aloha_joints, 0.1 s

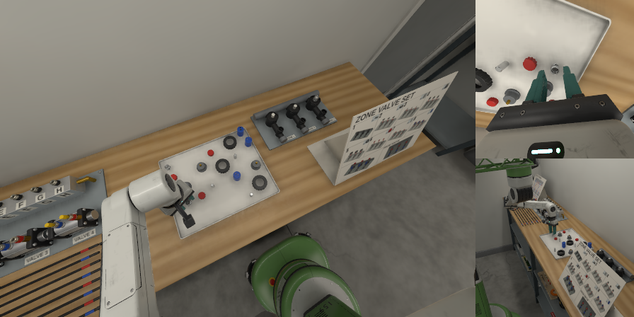R joints -97 66 106 91 -64 -76 -24, 640 299 50, 0 0 -100, -39 92 0, 34. Torso joints 594. Base. Head -28 68. Camera 492 168 629, 33 -18 -93, -47 -88 0
[-1.694, 1.143, 1.855, 1.594, -1.122, -1.320, -0.423, 0.36, 0.594, 0.000, 0.000, 0.000, -0.490, 1.187]

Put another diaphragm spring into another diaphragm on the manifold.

[-1.691, 1.131, 1.861, 1.576, -1.112, -1.308, -0.415, 0.36, 0.594, 0.000, 0.000, 0.000, -0.490, 1.185]
